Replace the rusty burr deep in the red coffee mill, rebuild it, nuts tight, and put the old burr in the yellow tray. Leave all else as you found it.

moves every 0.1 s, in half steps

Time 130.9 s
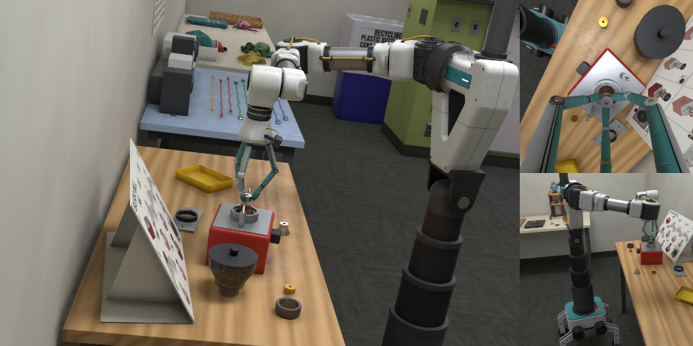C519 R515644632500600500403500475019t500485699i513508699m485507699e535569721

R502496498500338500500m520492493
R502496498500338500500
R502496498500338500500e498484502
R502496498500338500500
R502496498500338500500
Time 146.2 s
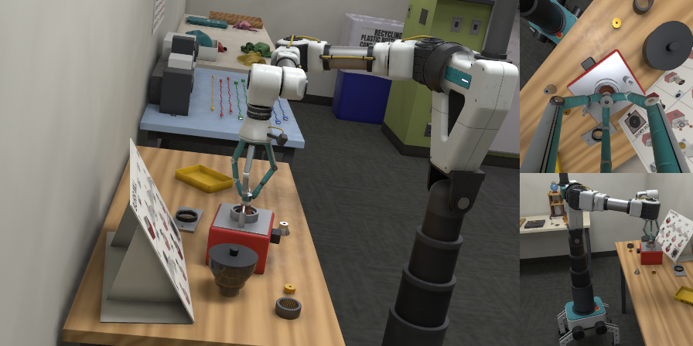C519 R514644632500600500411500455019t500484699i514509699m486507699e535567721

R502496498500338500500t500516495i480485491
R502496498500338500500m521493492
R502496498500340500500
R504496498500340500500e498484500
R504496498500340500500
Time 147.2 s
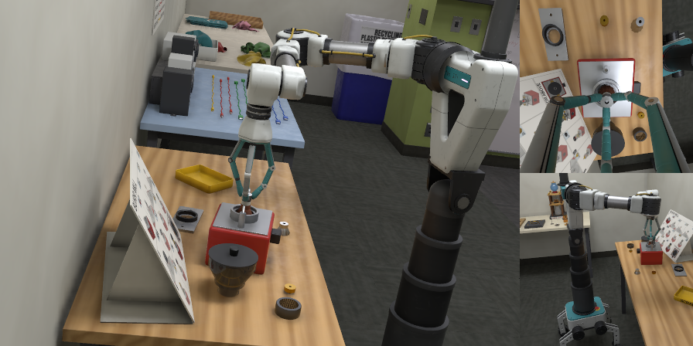C519 R514644632500600500587500451019t500485699i514509699m486508699e534561721

R504496500500338500500
R504496500500340500500e500488504
R504496500500340500500
R504496500500340500500
R504496500500346500500
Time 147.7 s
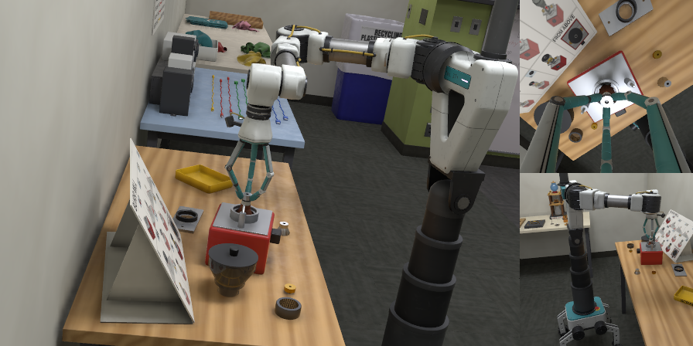C519 R514643632500600500584499554019t500485699i514509699m487508699e534559721

R504496502500386500500
hold
R502496502500472502500
hold
hold
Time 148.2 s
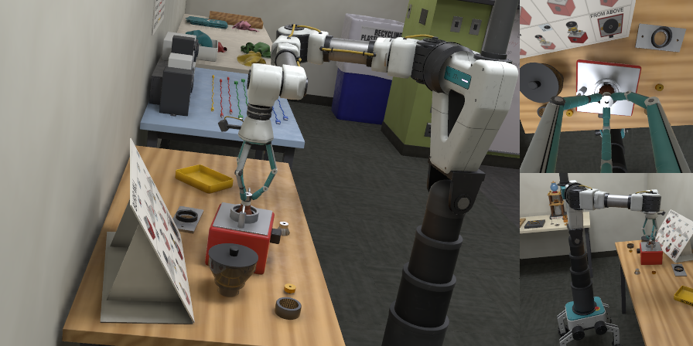C519 R515643632500600500547500588019t500484699i514508699m487508699e534559721

R502496500500500500500
hold
Ri479486491m522495492
Rt500512496i484489493m516496494
R502496502500504500500t500504499i494496498m506499498
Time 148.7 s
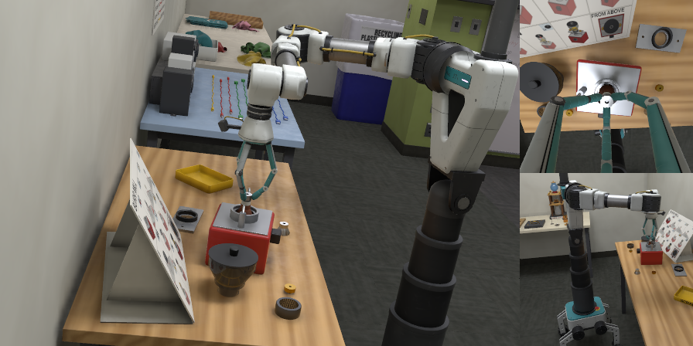C519 R515643632500600500547500588019t500484699i514508699m487508699e534559721

Rt500499500i501500500m499500500
R502496502500506500500t500499500i501501500e500496500
R502498500500514500500t500499500i501501500m499501500e500494500
R502498500500552500500t500499500i502501500m498501500
R502498498500598500500t500496500i504502500m496503500
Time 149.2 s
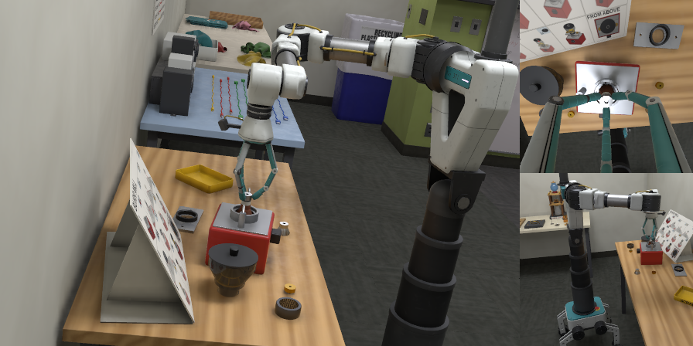C519 R514643632500600500554500584025t500481699i516510700m484509699e534558721

R502498500500634500500t500495500
R502498498502652502500t500497500m497502500e500508500
R502498498502656502500
R504498498502658500500
R504498498500660500500
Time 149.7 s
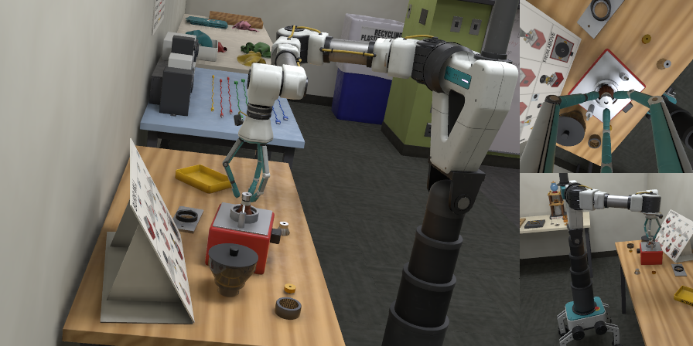C519 R514643632500600500600500504034t500477699i520511700m480512699e534560721

R502498500500660500500e502510504
R502498498500660502500
R502498498500660502500
R504498498500660500500
R504498500500660500500e502512504
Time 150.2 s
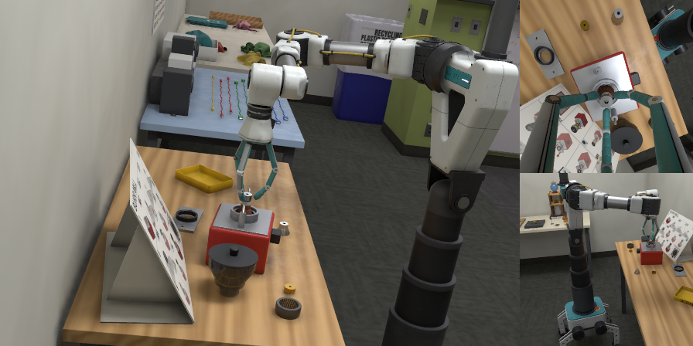C519 R514643632500600500551500414034t500477699i520511700m480512699e534563721

R502498500500660500500
R502498498500660500500
R502498498500660500500e502512502
R502498498500660500500
R502498498500660500500
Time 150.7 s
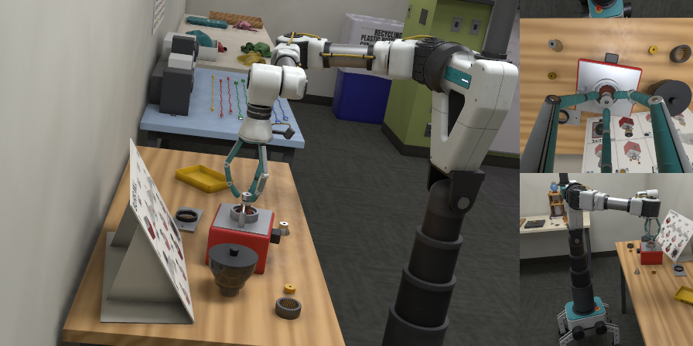C519 R514643632500600500448500415034t500477699i520511700m480512699e534565721

R504498498500660500500
R504498500500660500500e502512502
R502496500500660502500
R502496500500660502500
R502498498500660500500
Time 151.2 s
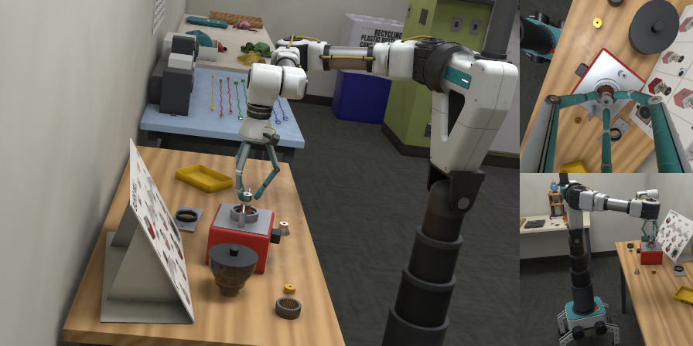C519 R514643632500600500400500505034t500477699i520511700m480512699e535568721

R504498498500660500500e504518504
R502498498500652500500
R502498498500612500500
hold
hold
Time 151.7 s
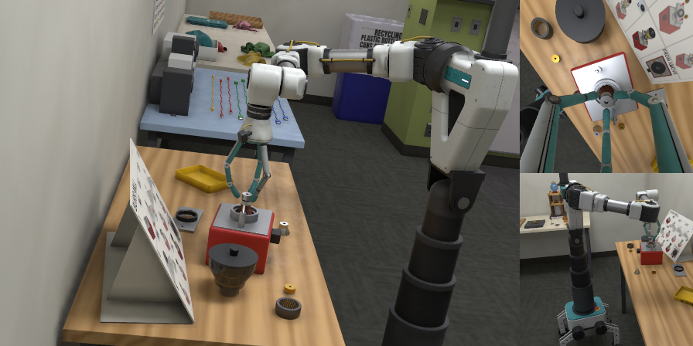C519 R514643632500600500441500581034t500477699i520511700m480512699e535571721

hold
hold
hold
Rt500503500i497499500m501499500
Rt500505500i496498500m503498500
Rt500505500i496498500
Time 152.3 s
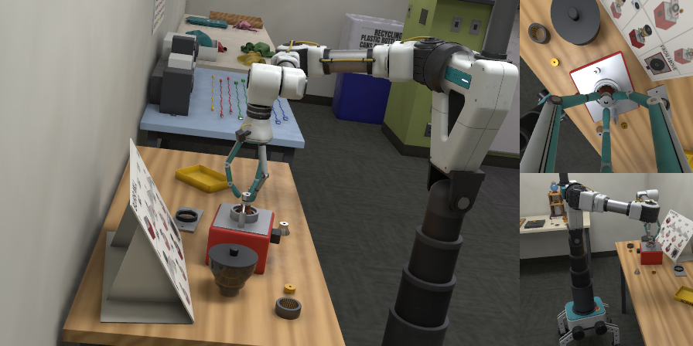C519 R514643632500600500444500583027t500481699i517510700m482511699e535571721

Rt500505500i496497500m503498500
Rt500505500i496497500m503498500
Rt500499500i496497500m503498500
Rt500499500i500500499m504498501
Rt500507498i492495497m506496498
Rt500515496i484491494m514492495
Ri484491494m514492494
R504498500502494500500
